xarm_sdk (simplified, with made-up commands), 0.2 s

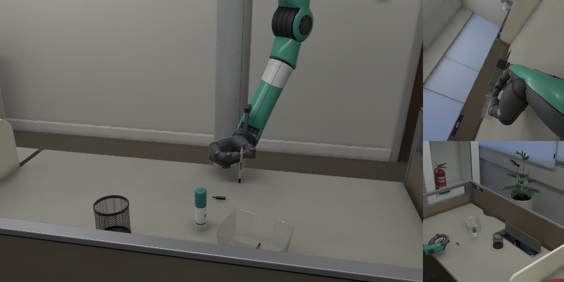R 230 -350 81, 91 -39 16, -38 -92 -6, 0, tips 25 48 133, 28 68 135, 9 56 79. Camera 831 -1053 525, -65 65 -40, 70 71 1
arm.set_servo_cartesian([229.9, -349.6, 80.7, -22.0, -80.2, 179.2])
arm.set_gripper_position(0)
arm.move_thumb(24.5, 47.6, 133.2)
arm.move_index(27.6, 67.5, 135.4)
arm.move_middle(9.1, 55.9, 79.0)

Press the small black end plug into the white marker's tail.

arm.set_servo_cartesian([227.2, -347.9, 77.0, -24.4, -81.6, 181.5])
arm.move_thumb(24.5, 54.6, 129.2)
arm.move_index(28.6, 59.5, 130.4)
arm.move_middle(9.1, 55.9, 78.9)
